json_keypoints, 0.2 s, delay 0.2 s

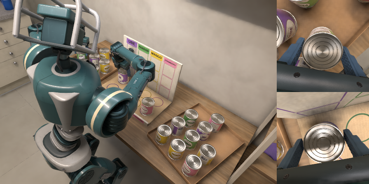R 494 151 90, 28 -1 -96, 0 -100 1, 81. L 438 524 78, -14 -7 -99, -48 88 1, 73. Base. Camera -258 -561 914, 57 44 -70, 66 -75 7
{"right": {"points": [460.1, 152.3, 204.9, 493.9, 201.7, 89.2, 493.7, 100.4, 90.2]}, "left": {"points": [454.7, 532.4, 196.9, 415.8, 565.5, 78.7, 460.4, 483.5, 77.9]}, "base": [0.0, 0.0, 0.000]}

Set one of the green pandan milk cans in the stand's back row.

{"right": {"points": [448.4, 128.3, 272.2, 482.1, 176.4, 156.0, 479.3, 75.2, 157.4]}, "left": {"points": [453.8, 509.9, 280.8, 422.4, 544.0, 162.5, 451.5, 465.6, 161.7]}, "base": [-0.2, -0.2, 0.000]}
